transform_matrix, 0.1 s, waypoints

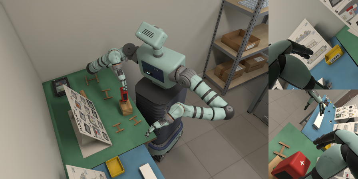R 351 -66 255, 0 1 -100, 48 88 1, 81, tips 13 -10 103, 17 89 104, 3 87 105. L 463 267 148, 43 -13 -89, -86 23 -45, 81, tips 13 10 103, 18 -89 104, 3 -89 105. Base. Camera 985 637 1165, -51 -48 -71, -66 75 -4
right matrix: -0.875 0.483 0.004 0.351 0.483 0.875 0.008 -0.066 0.001 0.009 -1.000 0.255; gripper: 0.081; thumb: 0.013 -0.010 0.103; index: 0.017 0.089 0.104; middle: 0.003 0.087 0.105
left matrix: -0.260 -0.863 0.432 0.463 -0.965 0.229 -0.125 0.267 0.009 -0.450 -0.893 0.148; gripper: 0.081; thumb: 0.013 0.010 0.103; index: 0.018 -0.089 0.104; middle: 0.003 -0.089 0.105
base: 0.000 0.000 0.000

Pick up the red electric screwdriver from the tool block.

right matrix: -0.873 0.488 0.003 0.351 0.488 0.873 0.009 -0.066 0.002 0.009 -1.000 0.255; thumb: 0.013 -0.004 0.104; index: 0.018 0.086 0.105; middle: 0.003 0.085 0.105
left matrix: -0.261 -0.865 0.429 0.463 -0.965 0.228 -0.126 0.267 0.011 -0.447 -0.894 0.149
